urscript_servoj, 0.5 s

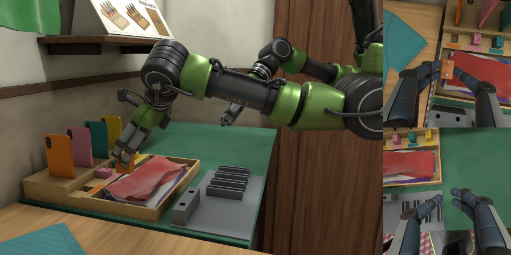R joints -13 -26 136 24 -65 104, 416 -138 157, 53 -14 -84, -26 -97 0, 14, tips 0 -16 145, 12 15 146, -12 15 147. L joints -4 13 93 40 -83 74, 647 105 130, 53 -5 -85, -20 -98 -7, 19, tips 0 18 145, 12 -18 146, -12 -18 146. Torso joints 678. Base. Camera 467 710 350, 6 -97 -25, -100 -6 -1
servoj([-0.2258, -0.4593, 2.3661, 0.4253, -1.1347, 1.8179]) # right
rq_move(226) # right
set_thumb([0.000, -0.016, 0.145]) # right
set_index([0.012, 0.015, 0.146]) # right
set_middle([-0.012, 0.015, 0.147]) # right
servoj([-0.0764, 0.2351, 1.6224, 0.7064, -1.4533, 1.2845]) # left
rq_move(217) # left
set_thumb([0.000, 0.018, 0.145]) # left
set_index([0.012, -0.018, 0.146]) # left
set_middle([-0.012, -0.018, 0.146]) # left
set_torso([0.678])
set_base([0.000, 0.000, 0.0000])

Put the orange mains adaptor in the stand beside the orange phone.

servoj([-0.2257, -0.4614, 2.3676, 0.4262, -1.1335, 1.8170]) # right
rq_move(224) # right
set_thumb([0.000, -0.017, 0.146]) # right
set_index([0.012, 0.015, 0.147]) # right
set_middle([-0.012, 0.015, 0.146]) # right
servoj([-0.1146, 0.5052, 1.1566, 0.7259, -1.3076, 1.1470]) # left
rq_move(246) # left
set_thumb([0.000, 0.006, 0.140]) # left
set_index([0.012, -0.006, 0.142]) # left
set_middle([-0.012, -0.006, 0.142]) # left
set_base([0.000, 0.000, 0.0001])
